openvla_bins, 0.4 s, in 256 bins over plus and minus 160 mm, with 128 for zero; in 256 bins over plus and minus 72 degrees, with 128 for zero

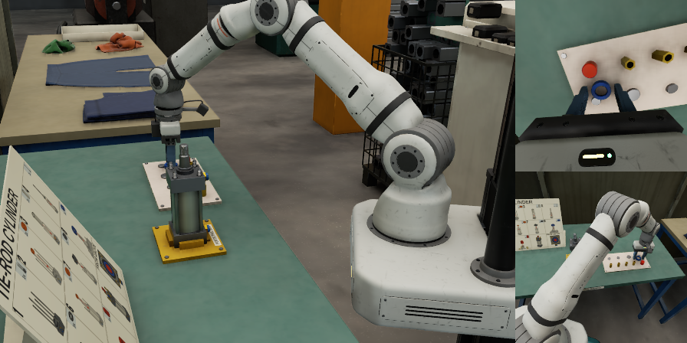R -227 -23 1471, -2 92 38, 21 38 -90, 47. Base. Camera 573, 1 -92 -39

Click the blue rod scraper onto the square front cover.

128 128 128 128 128 128 58 128 128 128
